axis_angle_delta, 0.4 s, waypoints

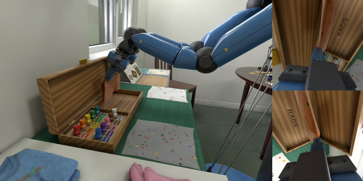R 763 -66 176, 50 0 -87, 87 1 50, 2. L 760 104 174, 49 0 -87, -87 0 -49, 2. Base. Camera 458 857 391, 20 -92 -33, -97 -23 4

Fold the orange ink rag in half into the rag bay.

right position: 0.0 0.0 0.0; gripper: 0.1
left position: 0.0 0.0 0.0; rotation: 0.37 -0.90 0.23 0.1; gripper: 0.0
base: 0.0 0.0 0.0
